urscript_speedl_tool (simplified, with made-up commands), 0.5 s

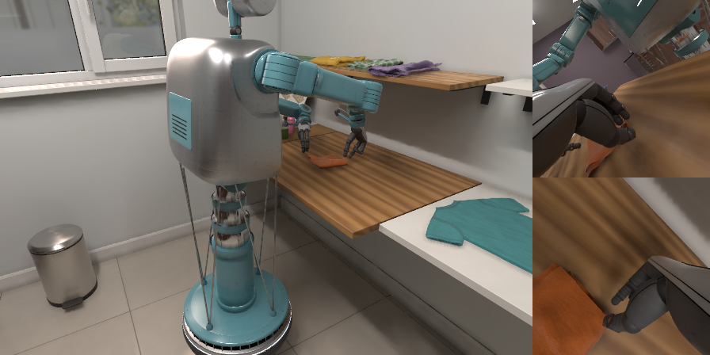R 350 510 1338, -39 91 -17, 81 42 41, 15, tips 14 16 125, 17 48 125, 6 44 74. L 160 509 1429, 1 87 -49, -3 49 87, 16, tips 15 -31 125, 21 -62 126, 4 -62 125. Base. Camera 1328, -1 41 91, 100 2 0

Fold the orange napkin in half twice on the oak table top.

right: speedl(in_tool([-0.010, 0.000, 0.030, 0.08, 0.06, 0.20]), a=5)
right: rq_move(215)
right: set_thumb([0.000, 0.000, 0.000])
right: set_index([0.000, 0.000, 0.000])
right: set_middle([0.000, 0.000, 0.000])
left: speedl(in_tool([0.001, 0.000, 0.000, 0.00, 0.00, 0.00]), a=5)
left: rq_move(212)
left: set_thumb([0.000, 0.000, 0.000])
left: set_index([0.000, 0.000, 0.000])
left: set_middle([0.000, 0.000, 0.000])
set_base([0.000, 0.000, 0.000])
